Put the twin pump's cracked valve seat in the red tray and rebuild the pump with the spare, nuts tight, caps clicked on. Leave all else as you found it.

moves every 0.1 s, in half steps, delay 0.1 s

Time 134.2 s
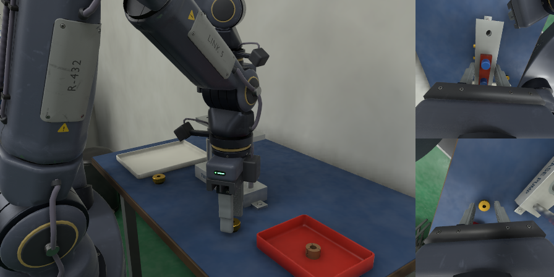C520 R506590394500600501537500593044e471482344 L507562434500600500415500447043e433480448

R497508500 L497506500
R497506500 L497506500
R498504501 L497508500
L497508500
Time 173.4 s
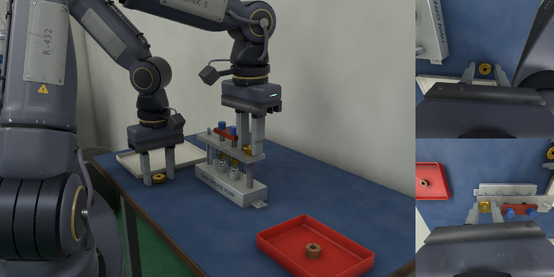C520 R516567418500600501443500582026e445485394 L469592442500600500415500447044e417476458

R497500500498526501500e483522542
R497500500498526501500e485522538
R497500500500518500500
hold
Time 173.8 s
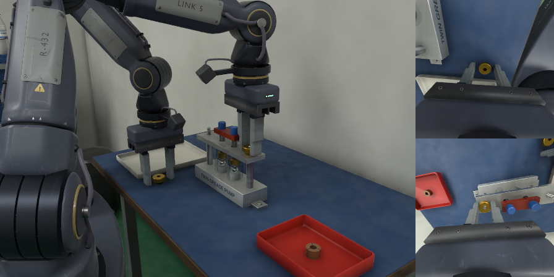C520 R516567418500600500456500590026e442489400 L469592442500600500415500447044e417476458

hold
R497500500501502502516 L497500500500500500472
hold
L499498498
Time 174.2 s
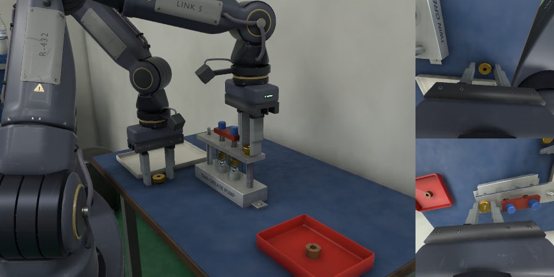C520 R516567418500600500457500590026e442489400 L469592442500600500415500447036e417476458

L499498498
hold
hold
R499496498e496504505 L499496498500498500500
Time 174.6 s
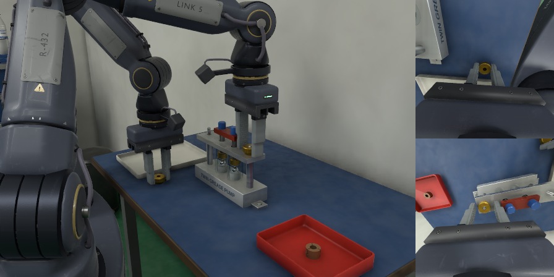C520 R516567418500600501457499590042e442489400 L469592442500600500415500447026e417476458

R499480498e491508511 L499482498500490500500
R497464500e486510515 L500466500500474500500
R497454500500496500500e486510515 L500454500500442500500
R498452494500488500500e491506509 L502450499500414500500
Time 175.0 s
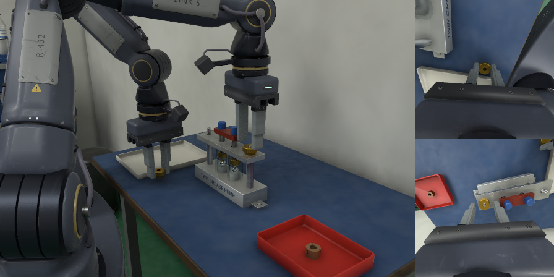C520 R516561418500600501456499590042e440490403 L469586443500600500430500429026e412476461

R501454474500456500500 L504450499500400500500
R505462455499420498500 L507454500500396500500
R506472444500400500500e519452413 L510460500501394502500
R505482442500392500500e523454402 L510460500501392502500
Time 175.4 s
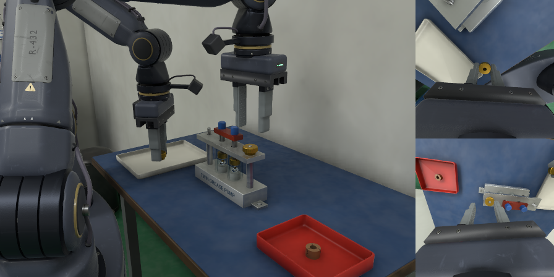C520 R517552411500600500417500556042e442484392 L471576443500600500499500400026e407476463

R506490444500394500500 L511464502502396499500
R505492445500392500500 L514464502502394499500
R504492448500392500500 L517468503500394500500e497498482
R504494448502392499500 L518468502500392500500e499496474
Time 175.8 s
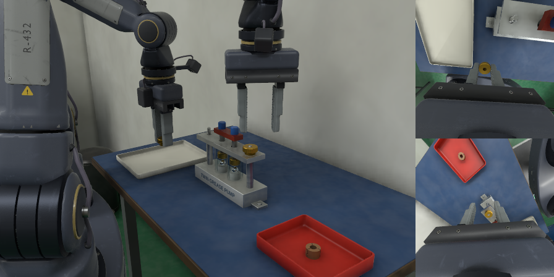C520 R519551399499600500402500480042e447477372 L474568444500600500570500429026e405476461

R504496450500392497500 L520470503500394500500e502496472
R503496449499392498500 L521472505500394500500e506496467
R504496448500392500500 L523474505502394499500e507498458
R505498445500390500500 L526476506502392499500e511498450
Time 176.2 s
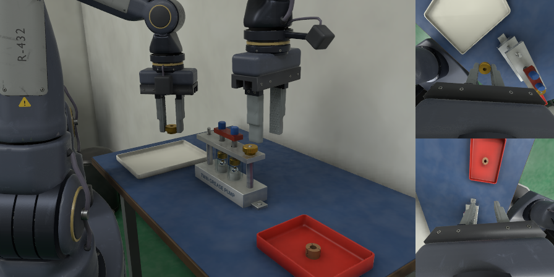C520 R520550388500600501446501416042e451476354 L479562445500600500600500500026e406476453

R505498442499392498500 L528478505500394500500e517500441
R504498440499396498500 L529480506500394500500
R504498443500412500500 L533484508502394499500
R503498453500434500500 L536486509502396499500
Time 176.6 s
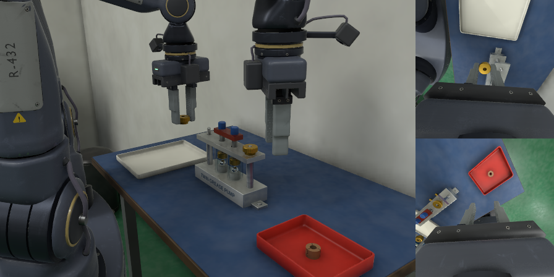C520 R521550375500600501518501402042e452478340 L486558446500600500570500572026e411476440

R501500474498464501500 L539490509499396498500
L541496510499396498500
R498498501499498498500 L540504511500410500500e558530424
L533510508500430500500e559540418
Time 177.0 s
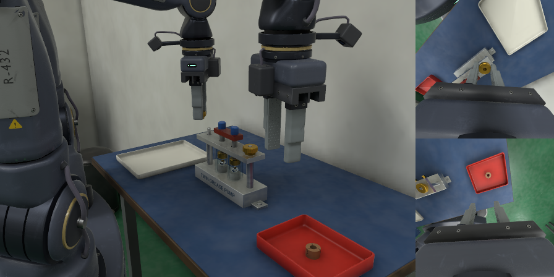C520 R522550372500600500534500406042e452478338 L495558448500600500503500600026e422481424

L518514504502456499500e542536435
L504516502502480499500e522522462
L498516501e514514478
L498512501e511510485
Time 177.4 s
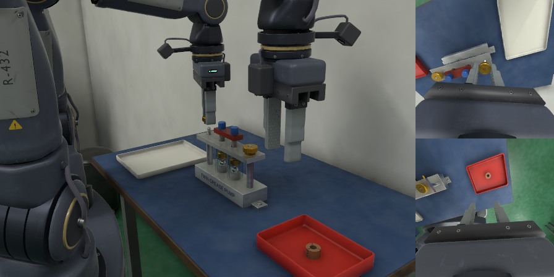C520 R522550372500600500534500406042e452478338 L497561449500600500482500598026e429487414

Le506506491
hold
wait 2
L498500501
L500500503
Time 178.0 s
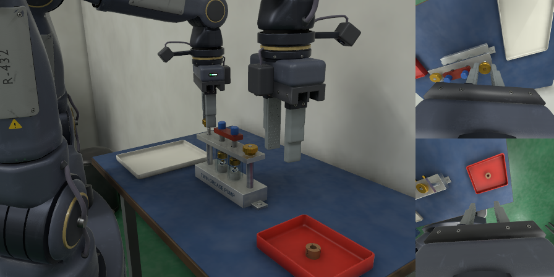C520 R522550372500600500534500406042e452478338 L498562449500600501482499598026e430487413

hold
L497502502
L496506501
L497508500
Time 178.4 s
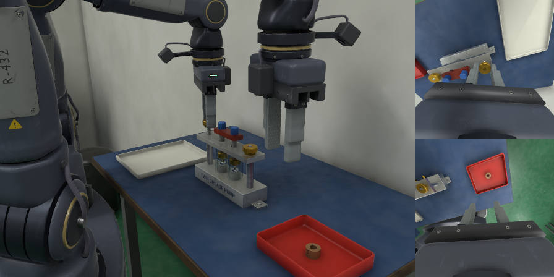C520 R522550372500600500534500406042e452478338 L497563449500600501482500598026e430487413

L498508501498498501500
L498510501
L498510501
L498506501
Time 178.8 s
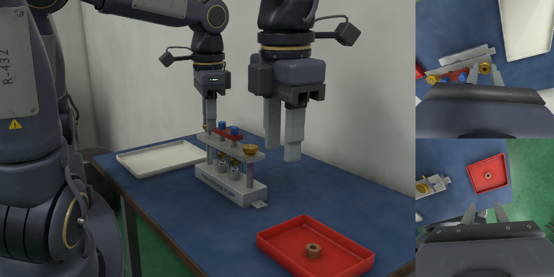C520 R522550372500600500534500406042e452478338 L498565449499600500481500598026e431488413

L498502501500500497500
hold
hold
L497498502500548500500
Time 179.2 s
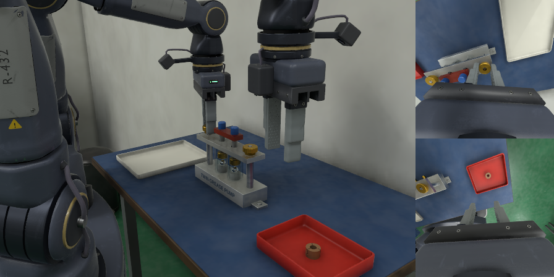C520 R522550372500600500534500406042e452478338 L497566449500600500481500598026e431488412

L496500501500596500500
L496500501500616500500
L496500501500616500500
L497500502500614500500
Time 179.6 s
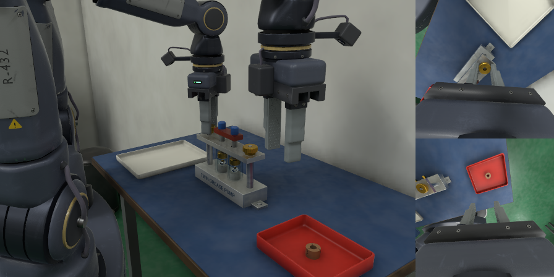C520 R522550372500600500534500406042e452478338 L497566449500600500556500583026e427482424

L497500502500616500500
L497500502500616500500
L497500502500616500500
L498500504500616500500e496492550
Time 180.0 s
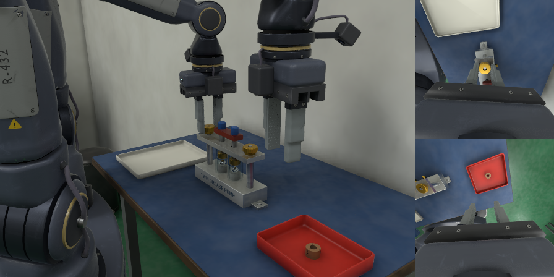C520 R522550372500600500534500406042e452478338 L497566449500600500599500511026e425478438

L498500504500614500500
L498500504500616500500
L498500504500614500500
L500500503500614500500
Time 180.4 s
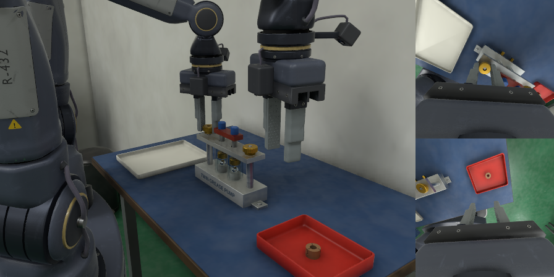C520 R522550372500600500534500406042e452478338 L497566449500600500573500432026e424477448

L500500503500614500500
L500500503500616500500e504502526
L500500503500614500500
L500500503500614500500
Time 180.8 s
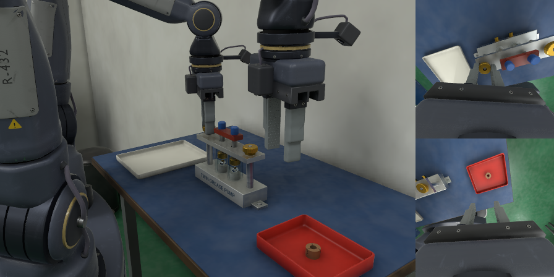C520 R522550372500600500534500406042e452478338 L497566449500600500497500400026e424477455

L500500500500616500500
L500500500500616500500
L500500500500616500500
L500500500500616500500e503502515
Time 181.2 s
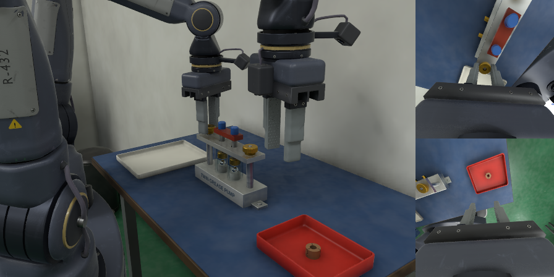C520 R522550372500600500534500406042e452478338 L497566449500600500422500437026e425478461

L500500500500616500500
L499500498500614500500
L497500500500618500500
L497500500500614500500
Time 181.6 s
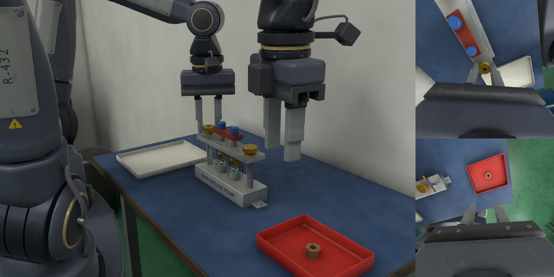C520 R522550372500600500534500406042e452478338 L497566449500600500402500520026e426479464

L497500500500614500500
L497500500500614500500
L497500500500616500500e503504510
L497500500500616500500
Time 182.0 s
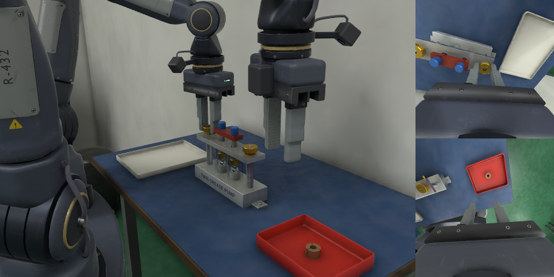C520 R522550372500600500534500406042e452478338 L497566449500600500450500587026e426480468

L496500501500610500500
L496500501500568500500
L496500501500526500500
hold
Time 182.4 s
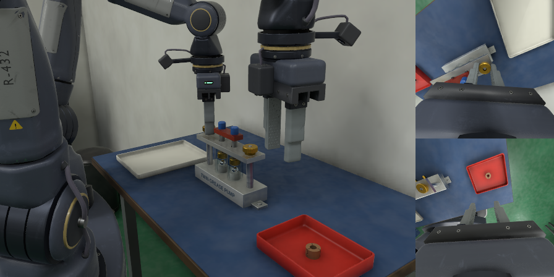C520 R522550372500600500534500406042e452478338 L498566449500600500500500600026e427480470

hold
L497498500500500500500
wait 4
L497498500500500500500
hold
hold
L497498500500500500510
hold
hold
hold
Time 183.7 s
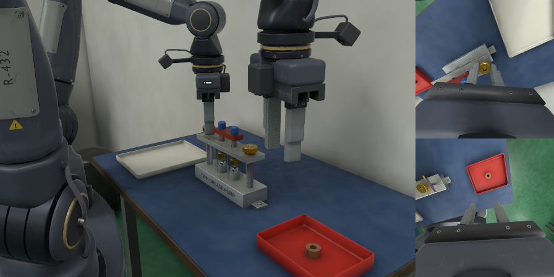C520 R522550372500600500534500406042e452478338 L497566449500600500501500600028e427480470

hold
hold
hold
L498500501500468500500
L496500501500418500500
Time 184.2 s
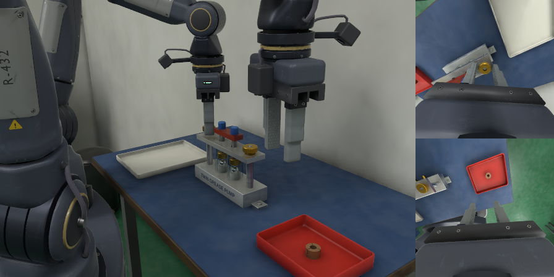C520 R522550372500600500534500406042e452478338 L497566449500600500492500600036e427480470

L496500501500388500500
L497498500500380500500
L497498500500380500500
L498500501500378500500
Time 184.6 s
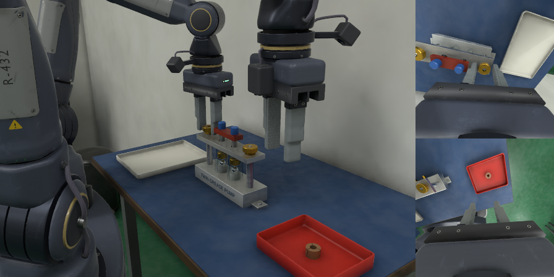C520 R522550372500600500534500406042e452478338 L497566449500600500420500560036e426480467

L498500501500378500500e498496477
L499498498500380500500
L499498498502382499500
L498498501500380500500
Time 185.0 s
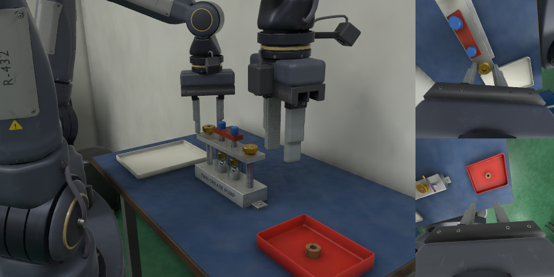C520 R522550372500600500534500406042e452478338 L497566449500600500404500474036e425479463

L498500501500380500500
L497500500500382500500
L497498500500380500500e499496471
L497498500500378500500
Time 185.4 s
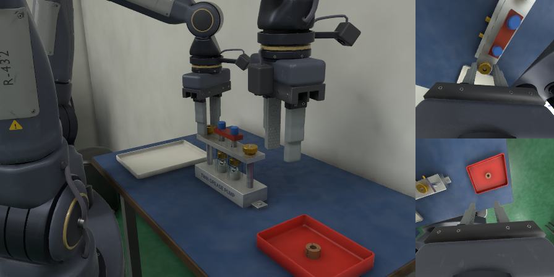C520 R522550372500600500534500406042e452478338 L497566449500600500459500409036e425478458

L499498498500378500500
L498500501500380500500
L498498501500380500500
L498498501500378500500e500500463
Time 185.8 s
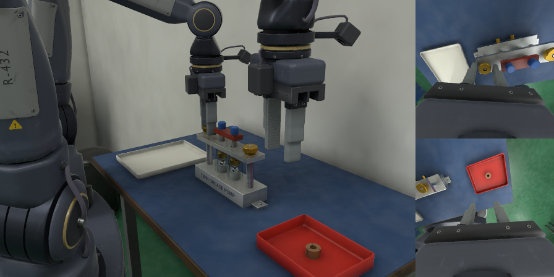C520 R522550372500600500534500406042e452478338 L497566449500600500547500412036e425477452

L497498500500382500500
L497500500500380500500
L498500501500380500500
L498500501500382500500e504504448
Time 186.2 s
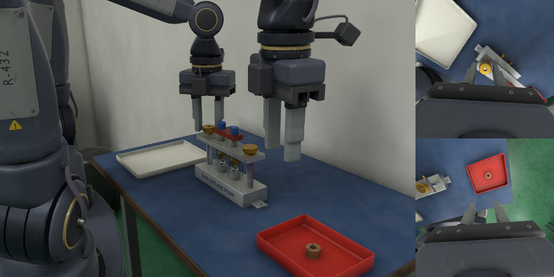C520 R522550372500600500534500406042e452478338 L497566449500600500598500481036e425478444

L497498500500380500500
L497498500500380500500
L498500501500382500500
L500500500500380500500
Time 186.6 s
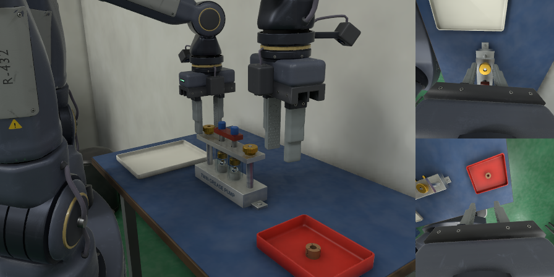C520 R522550372500600500534500406042e452478338 L497566449500600500576500565036e426480431

L497498500500382500500
L497498500500384500500
L498498501500412500500
L498500501500458500500
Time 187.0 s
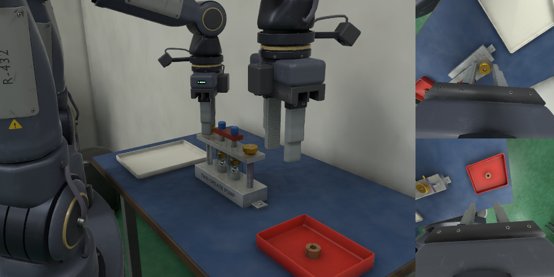C520 R522550372500600500534500406042e452478338 L497566449500600499506501600036e428484419

hold
hold
L497498500500502500480
hold
hold
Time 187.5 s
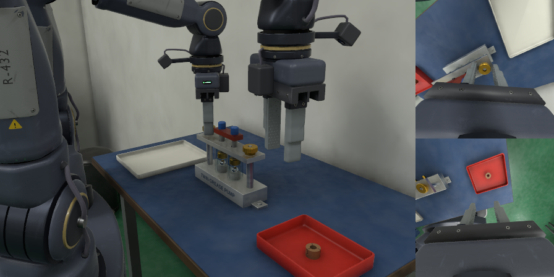C520 R522550372500600500534500406042e452478338 L497566449500600499501501600036e428484419

L498500501
hold
hold
hold
L498500501500530500500
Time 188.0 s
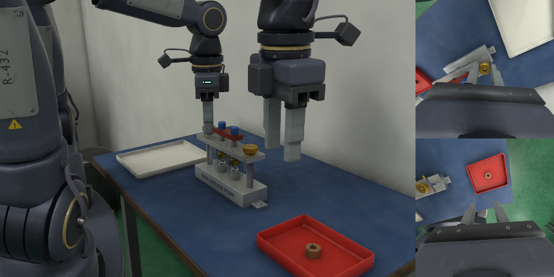C520 R522550372500600500534500406042e452478338 L497566449500600500502500600026e429484419

L498500501502578499500e493486535
L498500501500612500500
L498500501500620500500
L500500500500618500500
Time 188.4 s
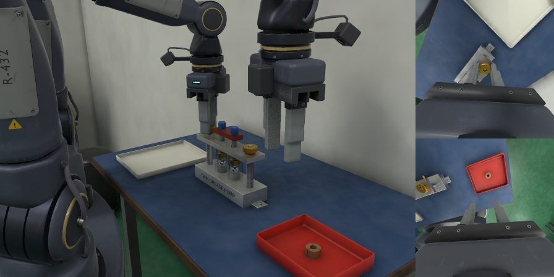C520 R522550372500600500534500406042e452478338 L497566449500600500558500582026e426480429

L499500498500622500500
L499500498499620498500
L497500500497620500500
L497500500498620501500
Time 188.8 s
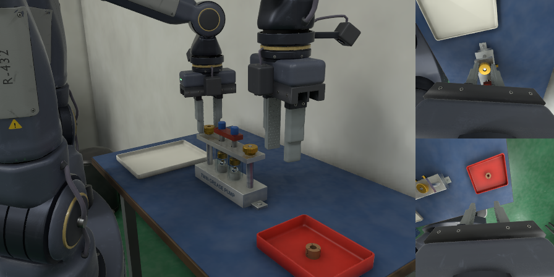C520 R522550372500600500534500406042e452478338 L497566449500600500600500506026e425478442

L497500500500620500500e499498540
L497500500498620501500
L497500500498620501500
L497500500500620500500
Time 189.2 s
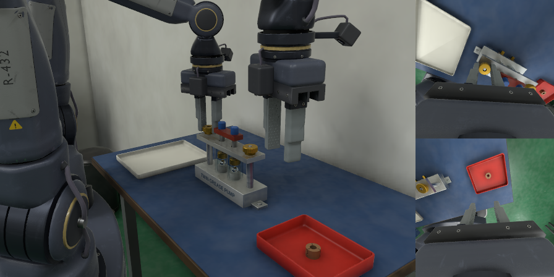C520 R522550372500600500534500406042e452478338 L497566449500600500566500425026e425477451

L497500500500620500500
L496500501498618501500
L496500501500620500500e504502522
L496500501500620500500
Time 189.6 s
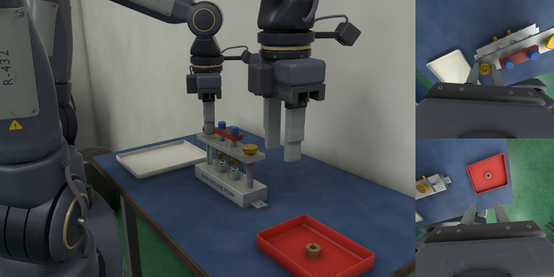C520 R522550372500600500534500406042e452478338 L497566449500600500484500401026e425478457

L496500501500620500500
L496500501500622500500
L497500502501618502500
L497500502501622502500
